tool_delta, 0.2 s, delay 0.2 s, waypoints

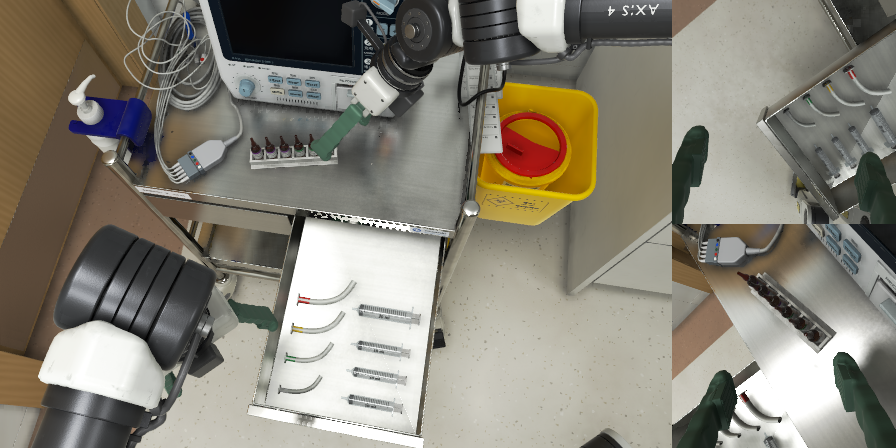R -42 743 432, -48 87 -2, 56 33 76, 84. L -194 705 106, 0 100 0, 82 0 57, 124. Camera 1630, -7 93 36, 100 7 0

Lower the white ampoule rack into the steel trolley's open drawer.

R543501532505511430496 L500500501500500500500
